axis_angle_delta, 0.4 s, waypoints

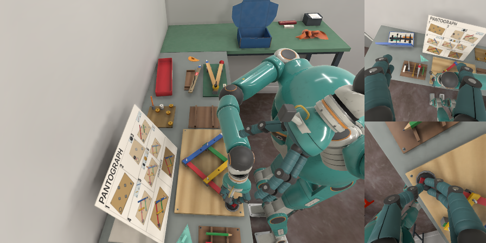R 363 257 52, 0 0 -100, 88 -47 0, 2, tips 0 -11 144, 12 7 145, -12 11 146. L 378 376 435, 68 -2 -73, 3 -100 6, 126, tips 0 75 145, 12 -74 147, -12 -74 147. Base. Camera 505 652 809, 3 -73 -68, -100 2 -6

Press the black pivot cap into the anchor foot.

right position: 0.0 -0.1 -1.0; rotation: -0.53 0.84 -0.06 0.2; gripper: 0.0; thumb: 0.0 2.8 -1.7; index: 0.0 -2.1 -1.2; middle: 0.0 -2.5 -1.3
left position: 0.1 0.0 0.0
base: 0.0 0.0 0.0
